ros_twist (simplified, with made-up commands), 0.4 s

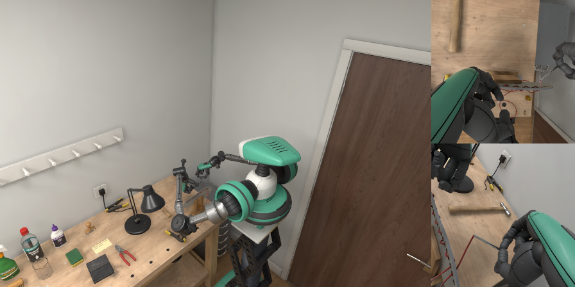R 508 -48 209, 5 21 -98, 73 66 18, 0, tips 18 38 106, 19 50 108, 7 45 63, -10 42 56, -22 42 51. L 426 65 243, -47 -67 -57, -62 -21 75, 7, tips 17 -31 106, 18 -63 108, 6 -44 74, -10 -40 66, -22 -39 60. Base. Camera -566 968 1406, 58 -62 -52, -72 -70 3

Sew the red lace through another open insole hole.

right_twist: {linear: {x: -0.012, y: 0.016, z: 0.045}, angular: {x: 0.06, y: 0.02, z: -0.62}}
right_gripper: {position: 0.000}
right_thumb: {thumb_x: 0.000, thumb_y: 0.000, thumb_z: 0.000}
right_index: {index_x: 0.000, index_y: 0.000, index_z: 0.000}
right_middle: {middle_x: 0.000, middle_y: 0.000, middle_z: 0.000}
right_ring: {ring_x: 0.000, ring_y: 0.000, ring_z: 0.000}
right_little: {little_x: 0.000, little_y: 0.000, little_z: 0.000}
left_twist: {linear: {x: 0.067, y: 0.024, z: 0.032}, angular: {x: 0.31, y: -0.38, z: -0.49}}
left_gripper: {position: 0.007}
left_thumb: {thumb_x: 0.000, thumb_y: 0.000, thumb_z: 0.000}
left_index: {index_x: 0.000, index_y: 0.000, index_z: 0.000}
left_middle: {middle_x: 0.000, middle_y: 0.000, middle_z: 0.000}
left_ring: {ring_x: 0.000, ring_y: 0.000, ring_z: 0.000}
left_little: {little_x: 0.000, little_y: 0.000, little_z: 0.000}
cmd_vel: {linear: {x: 0.000, y: 0.000}, angular: {z: 0.000}}
